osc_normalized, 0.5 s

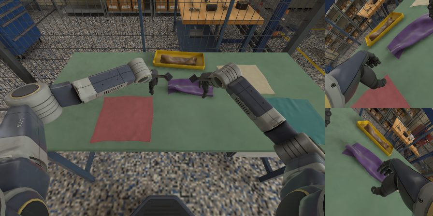R 616 -200 936, 7 -1 -100, 100 2 7, 52, tips 15 13 124, 21 80 125, 4 80 126, -13 81 121, -27 83 110. L 640 43 937, 7 -1 -100, -98 19 -7, 52, tips 15 -13 124, 21 -80 125, 4 -81 126, -13 -81 121, -28 -83 109. Base. Head 0 52. Camera 110 -1 1451, 61 0 -79, 0 -100 0

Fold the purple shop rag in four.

[-0.007, 0.020, 0.008, -0.004, -0.003, 0.000, -0.08, 0.000, 0.000, 0.000, 0.000, 0.000, 0.000, 0.000, 0.000, 0.000, 0.000, 0.000, 0.000, 0.000, 0.000, 0.000, -0.008, 0.016, 0.004, -0.004, -0.002, 0.000, -0.09, 0.000, 0.000, 0.000, 0.000, 0.000, 0.000, 0.000, 0.000, 0.000, 0.000, 0.000, 0.000, 0.000, 0.000, 0.000, 0.150, -0.147, 0.000, 0.000, 0.000]
